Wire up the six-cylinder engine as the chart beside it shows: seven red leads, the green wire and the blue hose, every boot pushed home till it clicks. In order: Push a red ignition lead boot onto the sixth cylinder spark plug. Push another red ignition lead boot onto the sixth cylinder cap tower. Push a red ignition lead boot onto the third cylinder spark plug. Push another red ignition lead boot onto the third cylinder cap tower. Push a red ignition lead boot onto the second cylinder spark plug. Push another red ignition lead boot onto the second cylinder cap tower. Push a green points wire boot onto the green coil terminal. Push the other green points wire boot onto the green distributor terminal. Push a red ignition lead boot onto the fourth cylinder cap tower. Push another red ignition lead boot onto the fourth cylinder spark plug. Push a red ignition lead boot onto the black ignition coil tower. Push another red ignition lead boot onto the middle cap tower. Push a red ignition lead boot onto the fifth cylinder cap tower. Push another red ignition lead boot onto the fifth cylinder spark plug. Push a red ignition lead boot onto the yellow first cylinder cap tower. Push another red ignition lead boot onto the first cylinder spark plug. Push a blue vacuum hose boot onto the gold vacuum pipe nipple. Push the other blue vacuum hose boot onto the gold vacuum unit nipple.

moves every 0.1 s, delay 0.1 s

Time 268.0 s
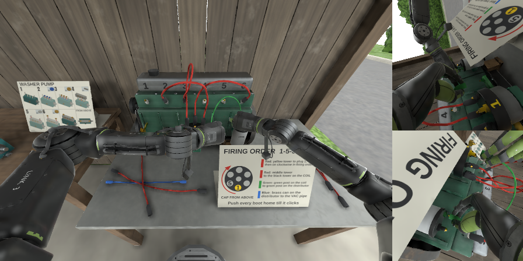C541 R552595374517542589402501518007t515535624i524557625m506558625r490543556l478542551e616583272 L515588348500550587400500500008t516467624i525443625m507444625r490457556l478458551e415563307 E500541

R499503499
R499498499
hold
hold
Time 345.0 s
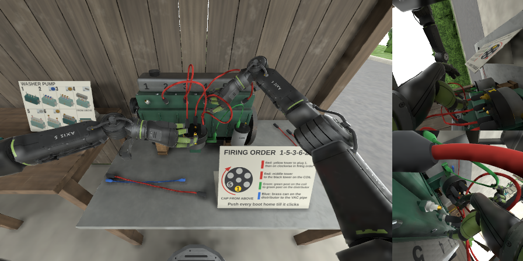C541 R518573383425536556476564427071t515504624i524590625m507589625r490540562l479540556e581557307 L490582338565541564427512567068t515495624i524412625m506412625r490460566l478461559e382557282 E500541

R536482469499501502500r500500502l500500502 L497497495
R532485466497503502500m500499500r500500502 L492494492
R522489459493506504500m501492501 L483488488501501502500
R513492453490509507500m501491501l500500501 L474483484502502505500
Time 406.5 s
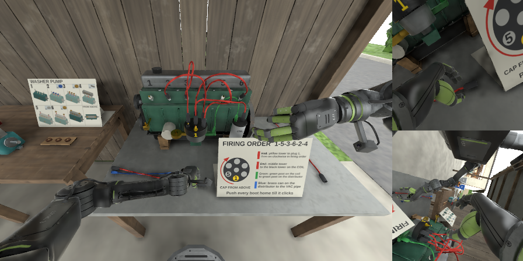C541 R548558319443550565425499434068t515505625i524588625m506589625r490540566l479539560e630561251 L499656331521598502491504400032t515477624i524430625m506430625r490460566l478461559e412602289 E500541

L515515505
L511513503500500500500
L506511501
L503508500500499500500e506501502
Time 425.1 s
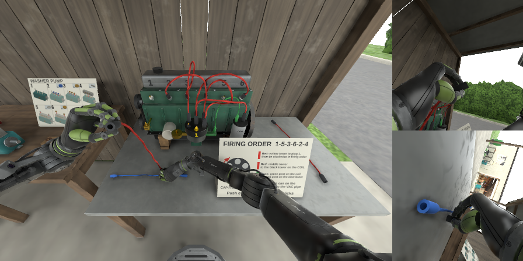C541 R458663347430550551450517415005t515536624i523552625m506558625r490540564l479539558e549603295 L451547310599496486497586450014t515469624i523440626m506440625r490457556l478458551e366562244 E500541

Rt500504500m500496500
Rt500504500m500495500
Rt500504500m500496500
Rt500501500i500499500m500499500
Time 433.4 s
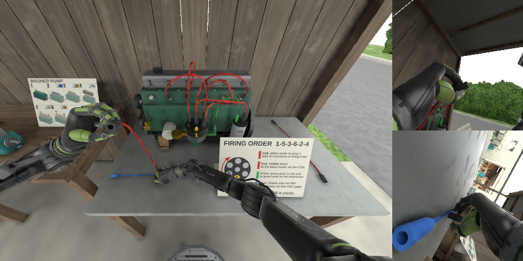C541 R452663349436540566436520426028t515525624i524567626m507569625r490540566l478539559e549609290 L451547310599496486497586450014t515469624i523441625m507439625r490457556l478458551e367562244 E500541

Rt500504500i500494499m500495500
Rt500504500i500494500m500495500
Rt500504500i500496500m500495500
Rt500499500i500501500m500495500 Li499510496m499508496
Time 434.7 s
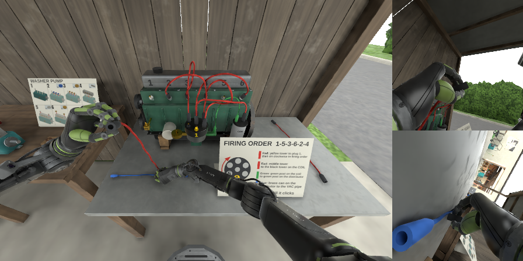C541 R452663349436540566436520426015t515530624i524559626m507562626r490541561l479540555e549609290 L451547310599496486497586450014t515469624i524441625m506440625r490457556l478458551e367562244 E500541

hold
hold
hold
hold
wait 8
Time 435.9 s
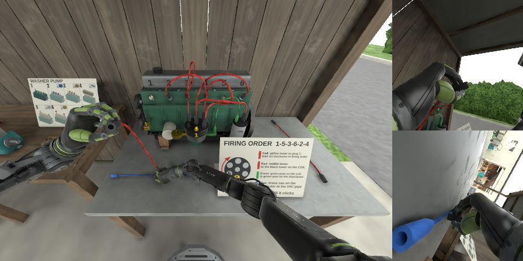C541 R452663349436540566436520426015t515530624i524559626m507562626r490541561l479540555e549609290 L451547310599496486497586450014t515469624i524441625m506440625r490457556l478458551e367562244 E500541

hold
hold
Lt503478492i498510497m499508497
hold
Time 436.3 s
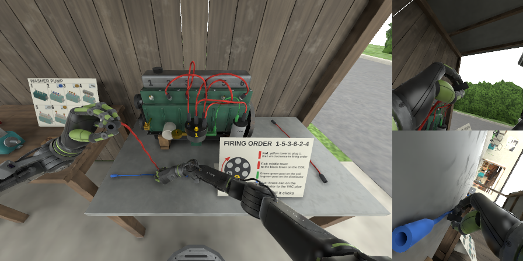C541 R452663349436540566436520426015t515530624i524559626m507562626r490541561l479540555e549609290 L451547310599496486497586450014t515469624i524441625m506440625r490457556l478458551e367562244 E500541

hold
hold
hold
hold
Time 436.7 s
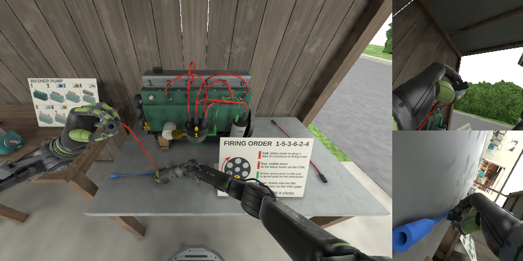C541 R452663349436540566436520426015t515530624i524559626m507562626r490541561l479540555e549609290 L451547310599496486497586450014t516468624i524440625m506439625r490457556l478458551e367562244 E500541

hold
hold
hold
hold
Lt502480493
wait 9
R501498499 L501499499
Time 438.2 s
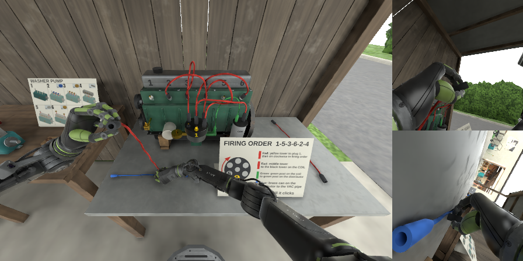C541 R452663349436540566436520426015t515530624i524559626m507562626r490541561l479540555e549609290 L451547310599496486497586450014t516468624i524440625m506439625r490457556l478458551e367562244 E500541

R501496499t501513497i499494498m499494498r499501499 L500500499t501474490i497515494m500511495
R504487498499500503500t502522493i498489496m499490495l500500499 L499503500503499501500t502472489m500512495
R507477498498500505500t504531488i497485494m499486493r500501497l500501498 L498507502506499503500t502471488i497516493m500513494
R512468497497501507500 L496513505511499505500i497516494
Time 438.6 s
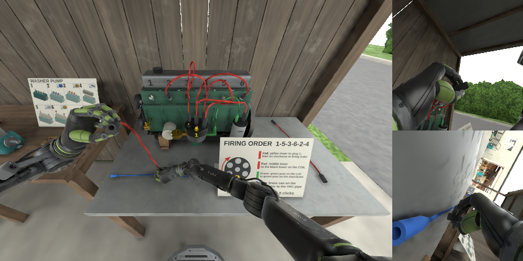C541 R453660348435539565435517426013t515531624i524559625m506561625r490541561l479540555e551609291 L450548310599497487496588452013t515468624i524441625m506439625r490457556l478458551e367562244 E500541

R516462496497501508500m499486493r500501497l500501498 L494519507515498507500
R519460495497502509500i498485494l500501498 L493525509516497508500
R521457495497502509500r500501498 L492528510517497508500
R524456494498502508500 L492530511517497507500
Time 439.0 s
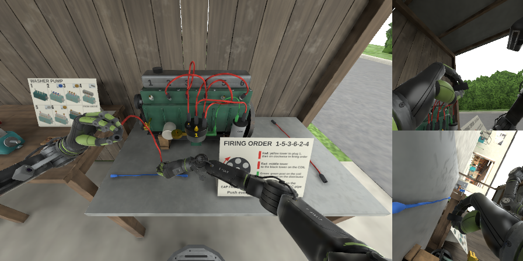C541 R460644347433534566432506427013t515532624i524558625m506561625r490542557l478542552e564607291 L447558314599510491488595472013t514468624i524442625m507439625r490457556l478458551e368568247 E500541

R525456494499502507500 L493530511516497507500
R526456495500503506500 L494530512516497508500
R527456495500503506500 L495530513516497508500t505470488m499514494
R528457495501503506500 L496529513516497508500
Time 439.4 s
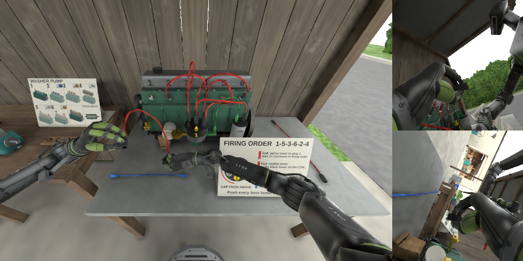C541 R471625345433529568429498430013t515532624i524558625m506561625r490543557l478542551e580602291 L443573320598521499479598495013t514468624i524442625m507439625r490457556l478458551e370575252 E500541

R529457496501503505500 L497528513516497508500
R529457497502504504500 L499526514516497508500
R529459496503504504500 L501524514516497508500
R530460497504504503500 L502523514517497508500
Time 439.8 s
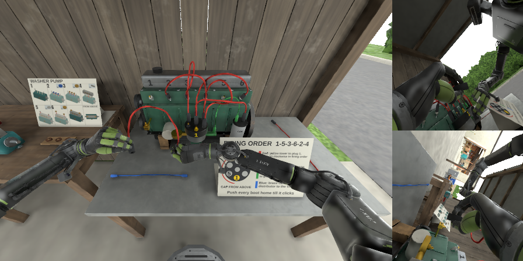C541 R483606343435523572425495434013t515532624i524558625m506561625r490543556l478542551e595593289 L441585327595531510468593517013t514468624i524442625m507439625r490457556l478458551e374582258 E500541

R530462498504504502500 L503521514516497508500
R529463498505505502500 L506517514516496508500t506470488
R530464499506505502500 L508515513516496508500
R530467499506505501500 L509511513516497508500
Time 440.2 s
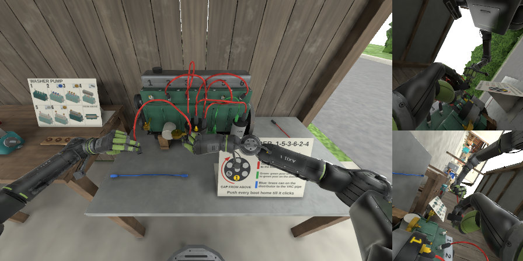C541 R496590343439516578421497439013t515532624i524558625m506561625r490543556l478542551e607584284 L443595334590537523456582537013t515468624i524442625m507439625r490457556l478458551e378586263 E500541

R529469500507505500500 L511508514516497508500
R529471501508505499500 L514506514516496509500
R529473502509505499500 L516503513516496508500
R528475503510505498500 L518498512516496508500
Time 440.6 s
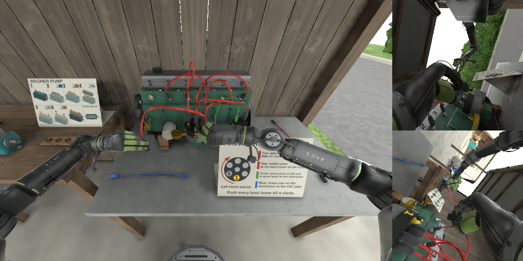C541 R508577343446508584416503445012t515532624i524558625m506561625r490543556l478542551e616575277 L447599341584540537445565553013t515468624i525442625m507439625r490457556l478458551e380587267 E500541

R527479504511505498500 L520494511516496508500
R527481505512506497500 L523490511516496508500
R526485506512506497500 L525486510516496508500
R524487507513505497500 L527482509516496508500
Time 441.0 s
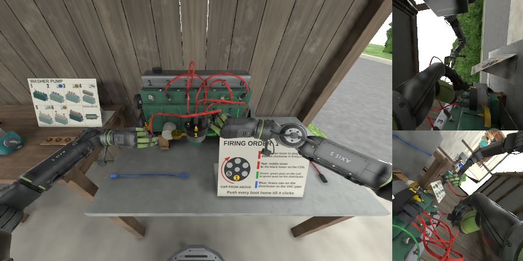C541 R520567346453496588413516454012t515532624i524558625m506561625r490543556l478542551e622572270 L456597347577539551436544563013t515468624i525442625m507439625r490457556l478458551e381587270 E500541

R523491508512505496500 L529478509516496508500
R522494509509504497500 L531474508516496508500
R520496509506502498500 L531472506515497508500
R516499508 L528473504514497508500
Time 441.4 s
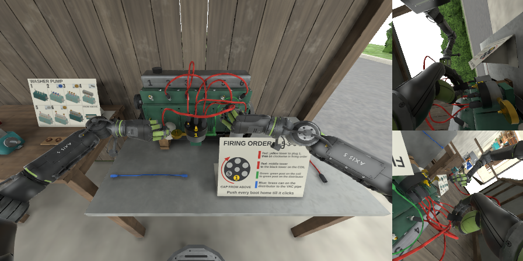C541 R530564350458484589411526463012t515532624i524558625m506561625r490543556l478542551e624573264 L469587351569534564428520567013t515468624i525442625m507439625r490457556l478458551e383585274 E500541

R512500507 L524475503513497507500
R507501504 L517480502511497506500t506470488m498514493
R504501502 L511487500507498504500
L505493499504499501500
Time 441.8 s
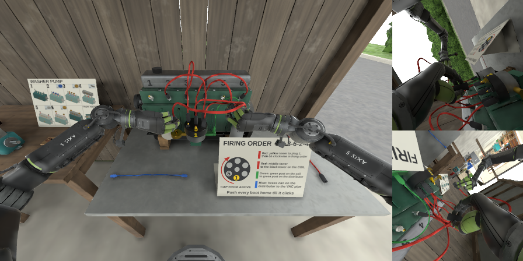C541 R535565352458484589411527463012t515532624i524558625m506561625r490543556l478542551e624576263 L478578353563529573424500565013t515468624i525442625m506439625r490457556l478458551e384580280 E500541

hold
hold
L499499499
hold
R499499499t504530487m499487494l500500499 L499500499
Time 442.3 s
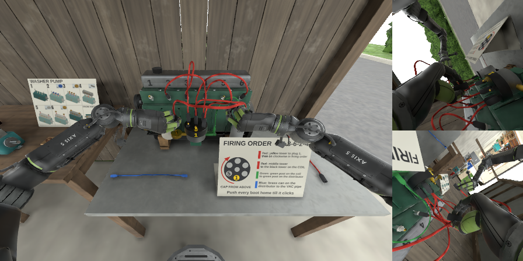C541 R535565353458484589411527463012t515532624i524558625m506561625r490543556l478542551e624576263 L479577353562527573424499565013t516468624i524442625m505440625r490457556l478458551e385579280 E500541

L498500499
hold
hold
hold
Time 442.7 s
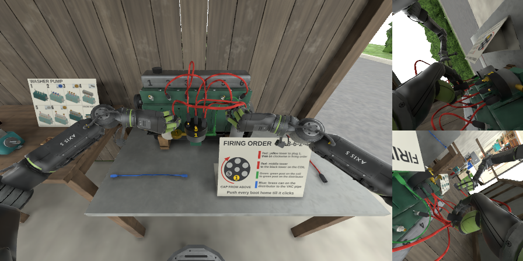C541 R535565353458484589411527463012t515532624i524558625m506561625r490543556l478542551e624576263 L478577353562527573424499565013t516468624i524442625m505440625r490457556l478458551e385579280 E500541

R506498507501500501500 L500505507500500499500
R513498517502500501500 L501510516500500498500
R516500529502499501500 L505511523498500500500
R515500536 L510508526496499502500
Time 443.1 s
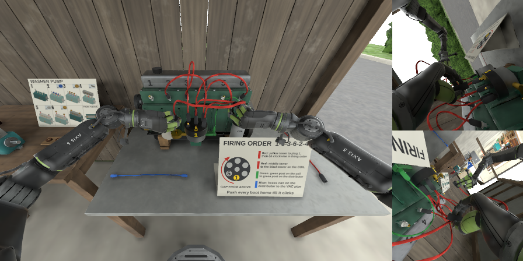C541 R539564358458482589411527463012t515532624i524558625m506561625r490543556l478542551e623578264 L479580358563527573424500565013t516468624i524442625m505440625r490457556l478458551e387581282 E500541

R513501537 L515504525495499504500
R510500535 L517503522494500505500
R506500528i497484494m500485493 L516504518494500506500
R503500520 L513507514494499506500
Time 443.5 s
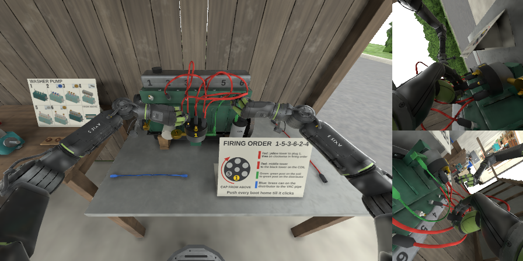C541 R544565374457481588411527463012t515532624i524558625m506561625r490543556l478542551e616583273 L485583369561536570424501565013t516468624i524442625m505440625r490457556l478458551e396579291 E500541

R502499512 L509508509495499505500
R500499505 L506507505497500503500t504470487i496516493m501513494
L502503502
L500500499
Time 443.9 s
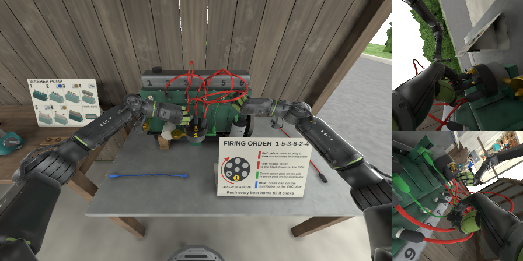C541 R545566379457481588411527463012t515532624i525557625m508561625r490543556l478542551e612583278 L489587373558545568424500565013t516468624i523441625m506440625r490457556l478458551e402577297 E500541

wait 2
R500499499
hold
L499501499499499499500
L499504500499499497500
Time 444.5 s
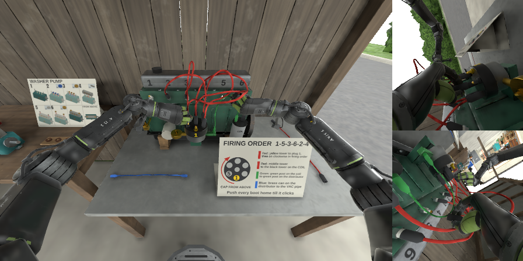C541 R545566379458481589411527463012t515532624i525557625m508561625r490543556l478542551e612583278 L489587373558544568424500565013t516468624i523441625m507440625r490457556l478458551e402577297 E500541

L499505500499499496500
L500504499500498497500
L500503499500499498500
L500503499
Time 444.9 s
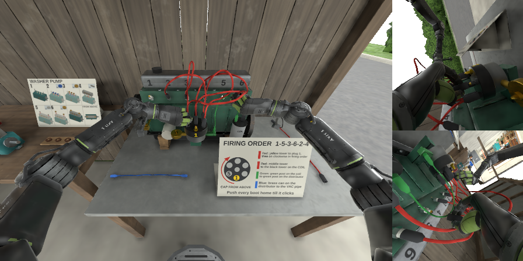C541 R545566379458481589411527463012t514532624i525557625m508561625r490543556l478542551e612583278 L489590373558543569423504563013t516468624i523441625m507440625r490457556l478458551e402579296 E500541

L500504499
L499504498
L499503498
L499503499
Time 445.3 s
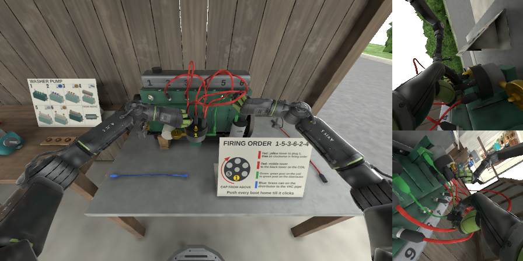C541 R545566379458481589411527463012t514532624i525557625m508561625r490543556l478542551e612583278 L489592373559543569423505563013t516468624i523441625m507440625r490457556l478458551e402581296 E500541

L500503499
L500503499
L500504499
L500505499t504470488i498515494
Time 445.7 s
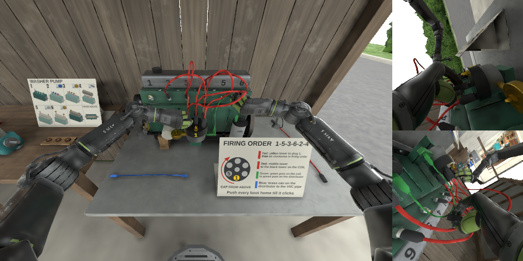C541 R545566379458481589411527463012t514532624i525557625m508561625r490543556l478542551e612583278 L489593373559542569423505563013t515468624i523442625m507440625r490457556l478458551e402581296 E500541

L499498499
hold
hold
hold
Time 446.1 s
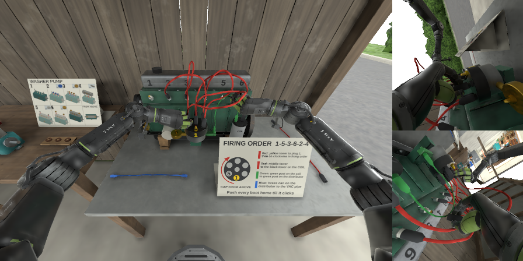C541 R545566379458481589411527463012t514532624i525557625m508561625r490543556l478542551e612583278 L489593373559543569423505563013t515468624i523442625m507440625r490457556l478458551e402581296 E500541

hold
hold
L499499499499497496500
L499501499497496492500t505464483i497517492m498516492
L499503498498497494500t506463482i497518492m498517492
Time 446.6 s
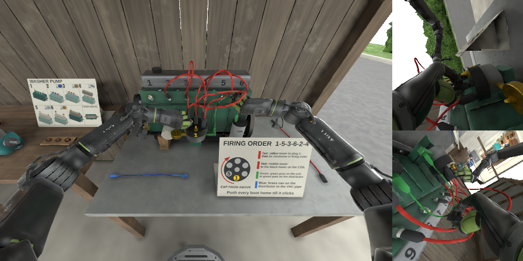C541 R545566379458481589411527463012t514532624i525557625m508561625r490543556l478542551e612583277 L489593373559542569422507562013t515468624i524442625m507440625r490457556l478458551e402582295 E500541

L500505499
L500507499
L500509499t507463482m500517491
L500511499
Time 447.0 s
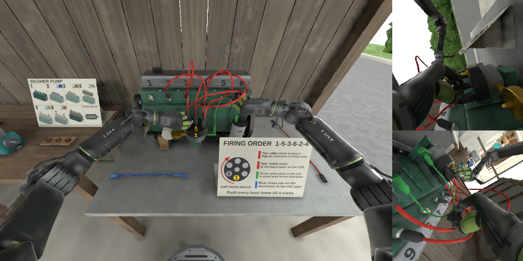C541 R545566379458481589411527463012t514532624i525557625m508561625r490543556l478542551e612583278 L489594373559540570421512560012t514468624i525442625m505439625r490457556l478458551e402585294 E500541

L500512499
L499514500t510464482m498519490
L499516500
hold
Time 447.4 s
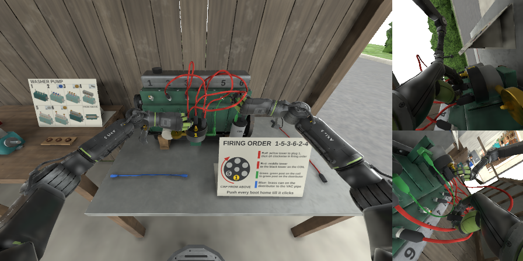C541 R545566379458481589411527463012t514532624i525557625m508561625r490543556l478542551e612583279 L489595373559539571421512560012t511467624i525443625m508438625r490457556l478458551e402586294 E500541

L499511500t508464483m498519491
L499507500
L499502500
L499499500
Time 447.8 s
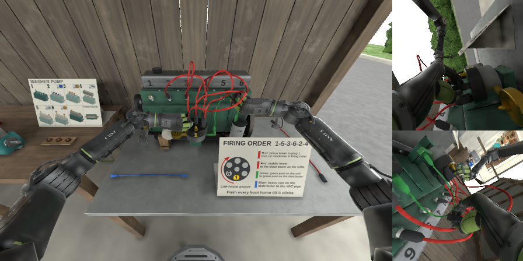C541 R545566380458481589411527463012t514532624i525557625m508561625r490543556l478542551e612583279 L489596373559539570421513560012t511467624i525443625m507438625r490457556l478458551e402586294 E500541

L499497500
L499497500
hold
hold
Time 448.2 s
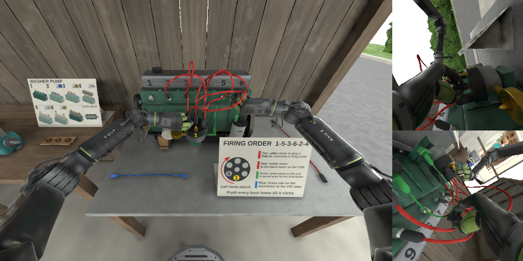C541 R545566379457481589411527463012t514532624i525557625m508561625r490543556l478542551e612583278 L489595373559540570421512560012t513467624i525443625m507438625r490457556l478458551e402585294 E500541

L499497499t503481493i497509497m499510496
L498497499t499500500i500501500m500501500
L498497498t500502500i500498500m500498500
L497496497t500504500i501496500m500496500
L492493490t501509499i501489499m500491499r500501502l500501501
L486490482t501520500i500477500m499478499r501503503l501502505
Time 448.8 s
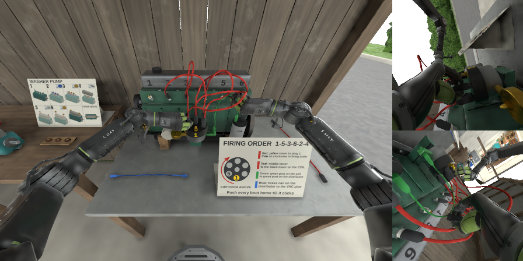C541 R545566379458481589411527463012t514532624i525557625m508561625r490543556l478542551e612583278 L488595372559540570421512560018t513470624i525440625m507435626r490457556l478458551e401585293 E500541

L479487475t502523500i500475500m499478499r500502506l500501503
L475483470t501516500i498483500l501502503
L473481468m500495500r500500503l501502503
R498500501 L475482469r500500502
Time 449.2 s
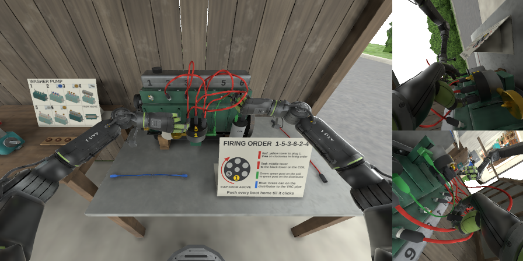C541 R545566379458481589411527463012t514532624i525557625m508561625r490543556l478542551e612583278 L480589363559540570421512560065t514493624i525414625m506412625r490460562l478460555e391582286 E500541

R490505510500502500500 L484488474499500500500i499499500r500500502l500500502
R483509520500503500500 L495493480r500500502
R481508524498502500500 L499496485r500500502l500500501
R485504522495500501500 L500497488r500500502l501500502
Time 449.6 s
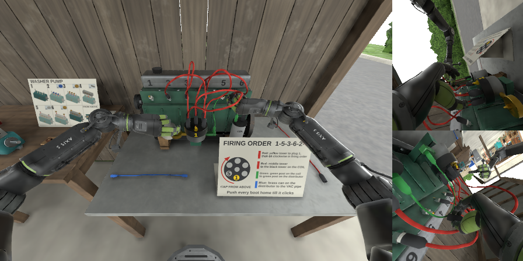C541 R541568384460481589410527465012t514532624i525557625m508561625r490543556l478542551e608584282 L473584352558541570420512559069t514495624i524412625m507411625r490460564l478461558e382579277 E500541

R491502516495499501500 L500498491
R495502510
R498501505
hold
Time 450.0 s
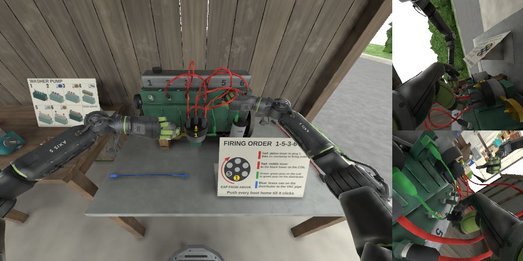C541 R537570392459485590410524463012t514532624i525557625m508561625r490543556l478542551e602583288 L473583348558541570420512559069t514495624i524412625m507411625r490460566l479461560e380578274 E500541

hold
hold
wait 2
L501498499
hold
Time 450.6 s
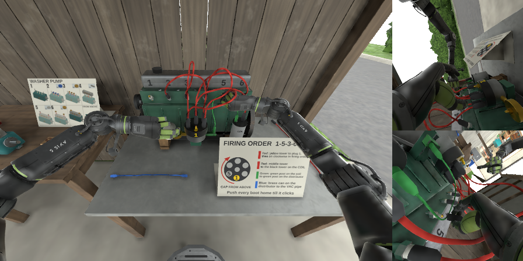C541 R537570392459485590410524463012t514532624i525557625m508561625r490543556l478542551e602583289 L473583349559541570420512559069t514495624i524412625m507411625r490460566l479461560e380578274 E500541

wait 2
R500499499499500500500
R501500501498500500500
R501500502497501499500
R500500503496501499500
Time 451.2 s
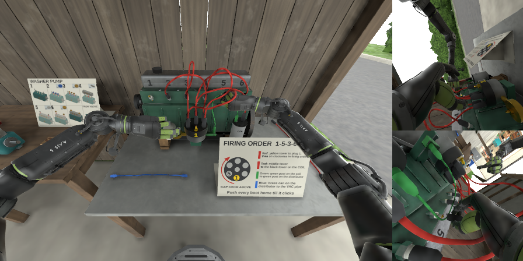C541 R537571393459487590410523463012t514532624i525557625m508561625r490543556l478542551e602583289 L473583349559541570420512559069t514495624i524412625m507411625r490460566l479461560e380578275 E500541

R501500503
R500502502
R500502502
R500502502
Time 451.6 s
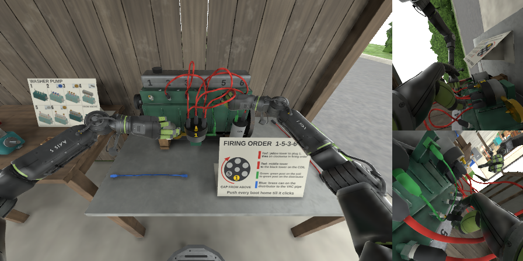C541 R537572394460490591410523463012t514532624i525557625m508561625r490543556l478542551e601582290 L473583349559541570420512559069t514495624i524412625m507411625r490460566l479461560e380578275 E500541

R500502502
R500502502
R500502502
R500502502
